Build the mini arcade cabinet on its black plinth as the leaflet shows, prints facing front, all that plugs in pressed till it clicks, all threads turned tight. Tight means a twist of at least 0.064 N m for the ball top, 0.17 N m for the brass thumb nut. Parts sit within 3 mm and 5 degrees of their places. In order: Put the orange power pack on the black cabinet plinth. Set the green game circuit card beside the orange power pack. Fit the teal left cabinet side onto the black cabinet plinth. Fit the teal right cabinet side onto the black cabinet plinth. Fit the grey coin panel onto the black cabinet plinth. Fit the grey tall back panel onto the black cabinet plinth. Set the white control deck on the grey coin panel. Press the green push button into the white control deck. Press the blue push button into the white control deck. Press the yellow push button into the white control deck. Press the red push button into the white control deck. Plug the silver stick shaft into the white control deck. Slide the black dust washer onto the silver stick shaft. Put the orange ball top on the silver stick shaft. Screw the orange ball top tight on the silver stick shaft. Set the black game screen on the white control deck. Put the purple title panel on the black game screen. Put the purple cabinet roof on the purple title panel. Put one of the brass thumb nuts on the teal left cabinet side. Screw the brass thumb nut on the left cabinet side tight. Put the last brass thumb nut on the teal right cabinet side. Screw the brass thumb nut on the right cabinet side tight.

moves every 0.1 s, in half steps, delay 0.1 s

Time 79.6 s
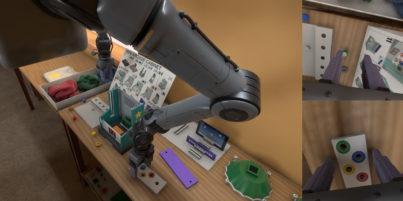C538 R499686363500600500567500574074e548565331 L442657495501600500572500570038e378551492

R502516499
hold
hold
R500500500
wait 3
R498500501
hold
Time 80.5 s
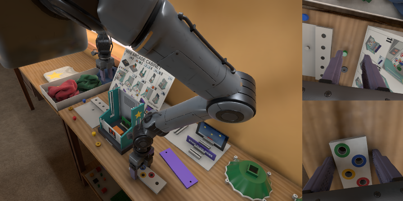C538 R499689363500600500567500574074e547566332 L442657495501600500572500570038e378551492

hold
hold
R500500500500500500460
R500500500500500500460
R500500500500500500460
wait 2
R500500500500500500460
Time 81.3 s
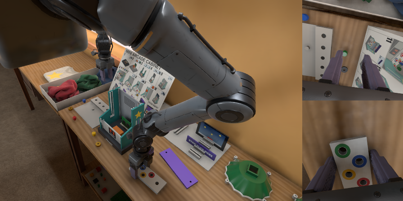C538 R499689363500600500567500574067e546566332 L442657495501600500572500570038e378551492

R500500500500500500490
R500500500500500500490
R500500500500500500490
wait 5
R500478500500506500500
R500454500500518500500
R500438500499538498500
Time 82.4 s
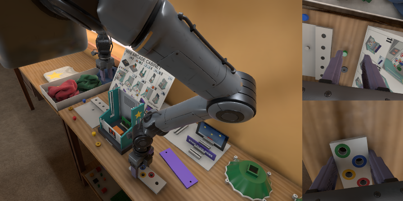C538 R499689363500600500568500573058e547566331 L442657495501600500572500570038e378551492

R494432500497558499500
R488434502498568501500
R486440502500572500500
R480446504499574498500
